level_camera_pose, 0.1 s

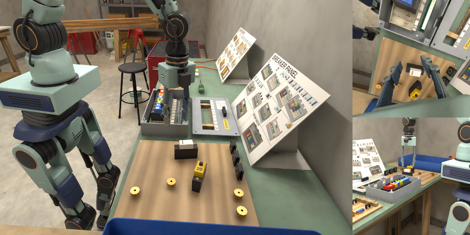R 4 362 588, 0 100 1, 85 0 53, 58. Base. Camera 486, 1 53 85, 100 -1 0
R501590397500600501585500553058 B500500500

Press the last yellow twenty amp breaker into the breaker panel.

R507590384500600501572500569058
